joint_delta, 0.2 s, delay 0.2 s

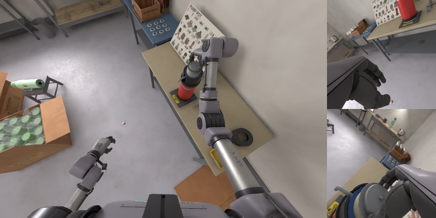R joints 51 -5 71 12 -88 -23, 698 -183 395, 1 0 -100, 87 49 0, 65, tips 16 5 124, 24 85 125, 5 85 125, -12 43 56, -28 40 50. L joints -53 35 131 7 -38 22, 230 340 173, 0 0 -100, -99 15 0, 26, tips 15 -26 124, 22 -67 125, 5 -68 125, -11 -40 66, -27 -38 60. Torso joints 558. Base. Camera 215 1 924, 35 1 -94, 2 -100 0

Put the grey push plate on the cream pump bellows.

R498500499500503499485t500520499i499490500m500492499r500500500l500500500 L499500500500500501500t500499500i500500500r500500500l500500500 B500500500
